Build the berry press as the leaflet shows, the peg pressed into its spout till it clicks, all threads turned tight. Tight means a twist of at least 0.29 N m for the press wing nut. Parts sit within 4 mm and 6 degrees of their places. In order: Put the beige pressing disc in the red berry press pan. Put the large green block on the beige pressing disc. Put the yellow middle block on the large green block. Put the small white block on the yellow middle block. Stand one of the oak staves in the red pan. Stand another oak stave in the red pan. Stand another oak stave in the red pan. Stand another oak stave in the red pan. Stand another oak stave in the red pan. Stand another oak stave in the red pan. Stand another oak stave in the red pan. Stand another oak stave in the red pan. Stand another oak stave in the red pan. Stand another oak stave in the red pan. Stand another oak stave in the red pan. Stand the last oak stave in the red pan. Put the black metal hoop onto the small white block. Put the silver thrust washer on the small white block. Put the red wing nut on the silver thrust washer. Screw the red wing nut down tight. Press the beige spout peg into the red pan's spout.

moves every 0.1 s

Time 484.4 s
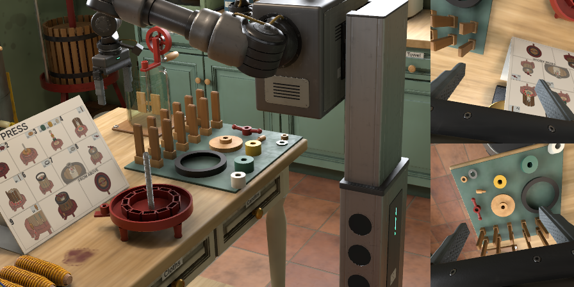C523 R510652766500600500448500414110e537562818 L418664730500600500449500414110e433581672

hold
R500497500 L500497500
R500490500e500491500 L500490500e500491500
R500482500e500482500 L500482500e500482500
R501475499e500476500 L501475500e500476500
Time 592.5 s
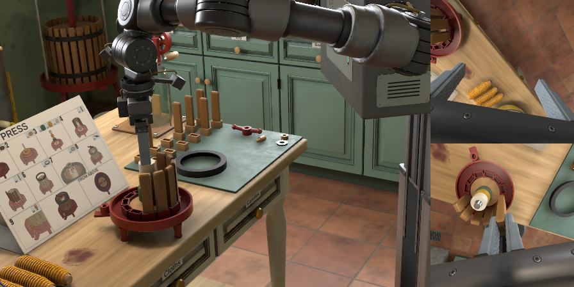C523 R444655677500600500499500600011e481566722 L452650596500600500511500401110e499567559

hold
hold
R501499499
hold
R500501500
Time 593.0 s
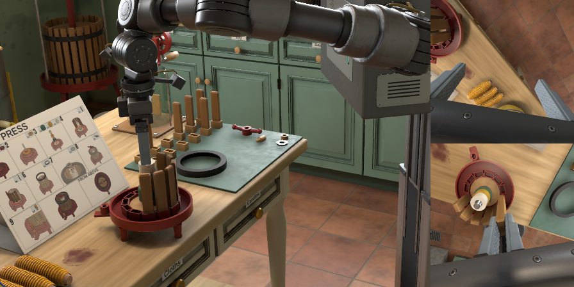C523 R444655677500600500499500600011e481566722 L453650596500600500511500401110e499566559

R500509501
R500519501
R500532500
R500541500
R500545500
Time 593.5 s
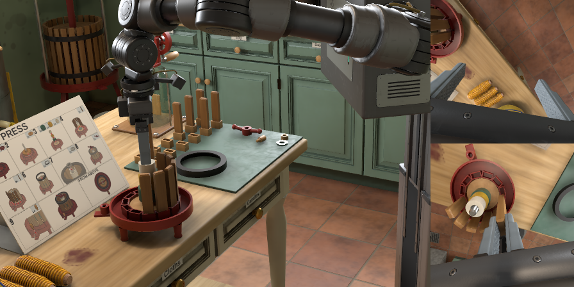C523 R444666677501600500499500600011e479573722 L453650596500600500511500401110e499566559

R500543500
R501535500
R501527500
R501518500
R500514500
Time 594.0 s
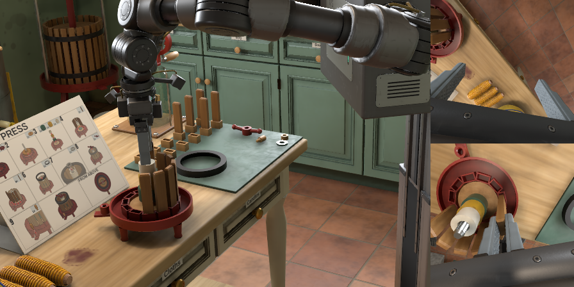C523 R444683677500600500499500600011e477585720 L453650596500600500511500401110e499566559

R500512500
R500513500e499507497
R500514500e499507498
R500513500500501500523e499507498
R501508500
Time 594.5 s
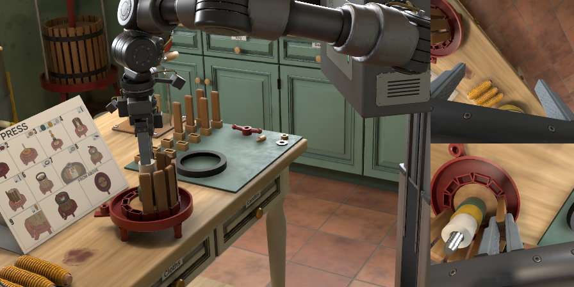C523 R444690677500600500500500600013e476589719 L453650596500600500511500401110e499566559

hold
hold
hold
hold
hold
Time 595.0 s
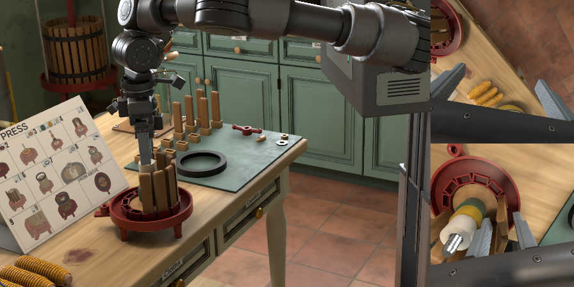C523 R444690677500600500500500600034e476589719 L453650596500600500511500401110e499566559

R500498500
R500489500
R500478500
R500463502
R501454505
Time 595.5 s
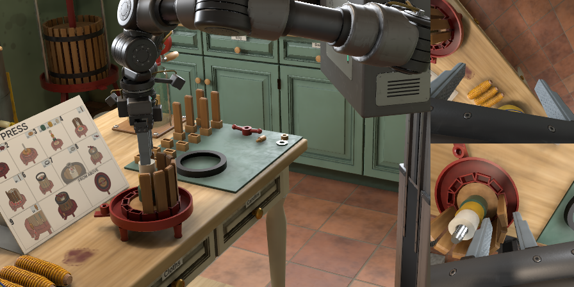C523 R444683677500600500500500600034e477584721 L452650596500600500512500401110e499566559

R501454515500501500500
R502463527500503500500
R502480542500505500500
R502495552500507499500e510492543
R502507556500508499500
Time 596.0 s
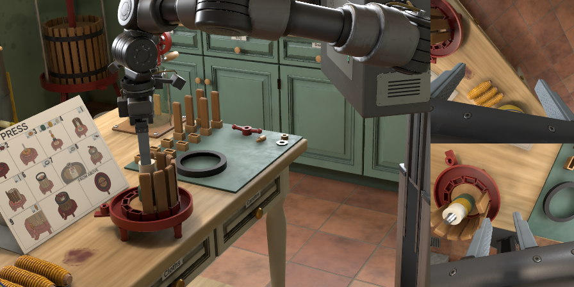C523 R446667693500600500506500600034e482573736 L453650596500600500512500401110e499566559

R502511557500508500500
R503512556500507500500
R503512556500507500500
R503512555500507500500
R502513557501507500500e517514540
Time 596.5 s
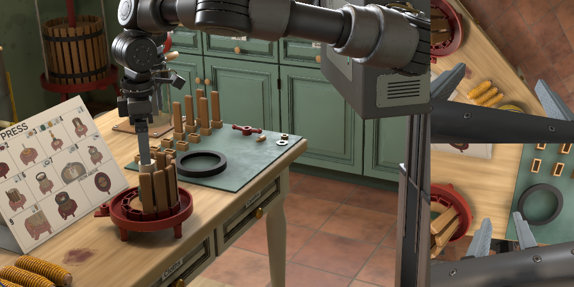C523 R448673721500600500519500598034e490577758 L453650596500600500511500401110e499567559

R502513556501507500500e518516538
R502513556500508500500e518512533
R503512555500508500500e518509529
R503512556500507500500e518510527
R503512556501507500500e520517529
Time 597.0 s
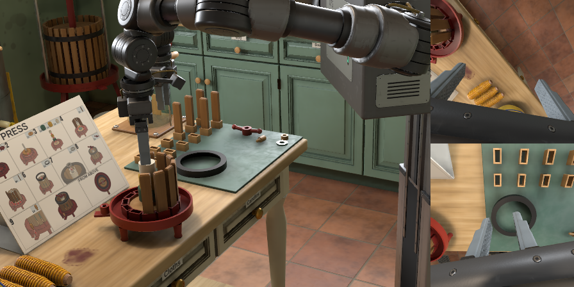C523 R451680750500600500532500595034e500583775 L453650596500600500511500401110e499567559

R503513556500507500500e518517524
R503513557500507500500
R502513557500507500500
R502512556501508501500e514513516
R503512555501508501500e512516512
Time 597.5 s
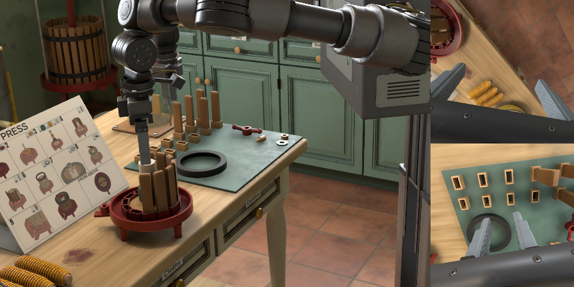C523 R453686778500600500544500590034e508591784 L452650596500600500511500401110e499566559

R503512554501507500500e506513509
R502511549500506500500
R501508539500505500500
R501505526501503501500
R500502513e501507502
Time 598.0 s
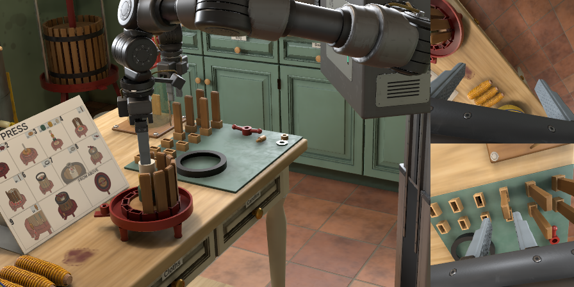C523 R455691800500600500552500585034e510596786 L452650596500600500511500401110e499566559

R501500504501501500500
hold
R500500500
hold
hold
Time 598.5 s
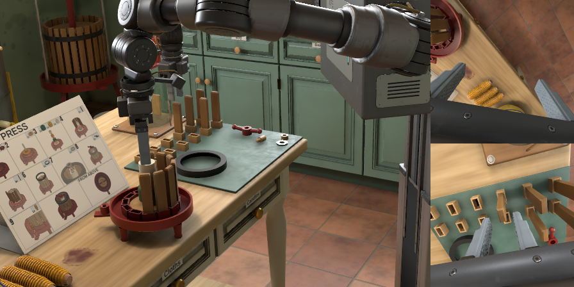C523 R456692801500600500553500585034e510597786 L452650596500600500511500401110e499567559

R500509499
R500519499
R500522500
R499518500500500500466
R499511500
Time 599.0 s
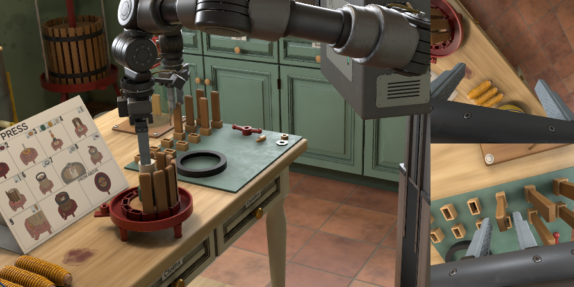C523 R455699801500600500553499585034e508602784 L452650596500600500511500401110e499567559

R500505499
R501501500
hold
hold
hold
hold
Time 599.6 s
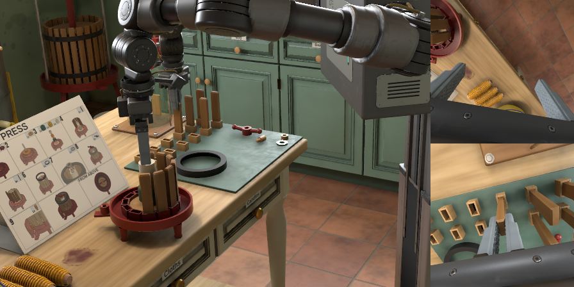C523 R456701801500600500553500585011e508603784 L453650596500600500511500401110e499567559

hold
R500489500
R500478499
R499468492499498500500
R499466483500496500500
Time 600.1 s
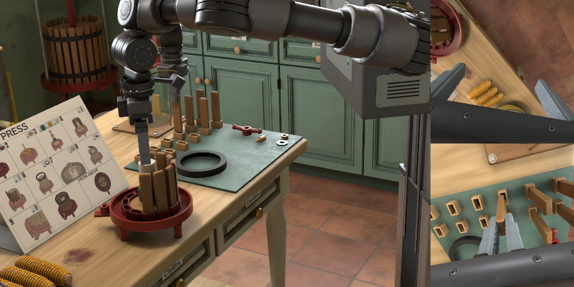C523 R455692799500600500551500586011e510598786 L452650596500600500511500401110e499567559

R497470468500492500500
R496477454500489500500
R494482446500487500500
R494483445500487500500
R494483444499486499500e485486484
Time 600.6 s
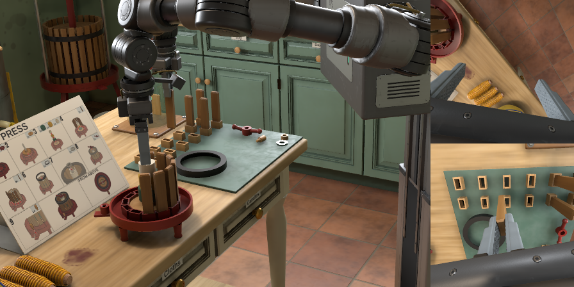C523 R451681776499600501533500594011e509591785 L452650596500600500512500401110e499567559

R495482444499486499500
R495482444500486500500
R495483444500487500500e482484477
R494483443499487500500e480480472
R494483444499486499500e480483470
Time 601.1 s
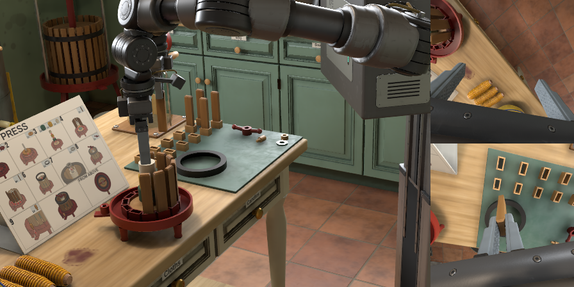C523 R447672748500600500510500600011e500583775 L453650596500600500511500401110e499567559

R495483444500486500500e481488470
R494482444500486500500e481488467
R495482444500486500500e482483463
R494483445500487500500e483481459
R494483445500487500500e485481457
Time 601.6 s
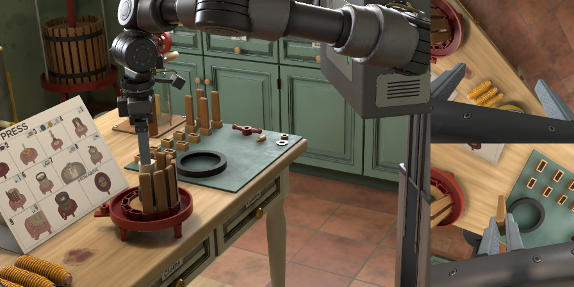C523 R443663719500600501485499599011e489575757 L453650596500600500511500401110e499567559

R494483445500487500500
R495482444499486500500
R495482444499486500500
R494483444500486500500
R495484446500487500500
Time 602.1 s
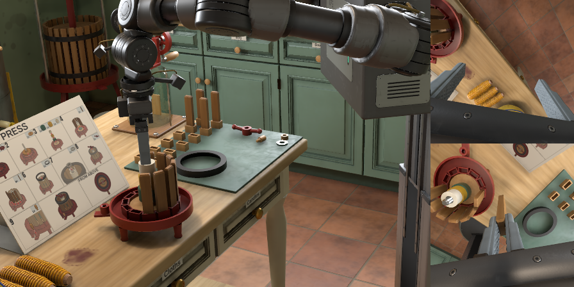C523 R438655691500600500462500592011e482569734 L453650596500600500511500401110e499567559

R495487449500487500500
R496491455500489500500
R497501469500493500500
R498509483499496500500
R499509495
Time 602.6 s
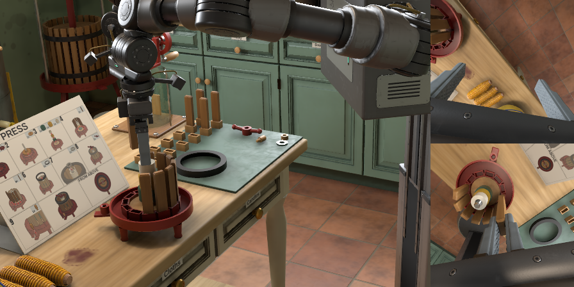C523 R436654674501600500449500586011e480569716 L453650596500600500512500401110e499567559

hold
R500500501500500501500
hold
hold
R500509499
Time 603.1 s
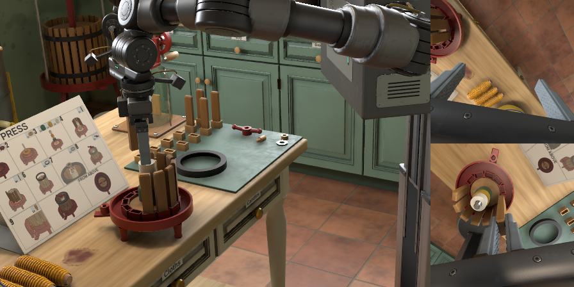C523 R436654675499600500449500586011e480569716 L453650596500600500511500401110e499567559

R500520500
R500533501
R499540501
R500544500
R501543500501500500500
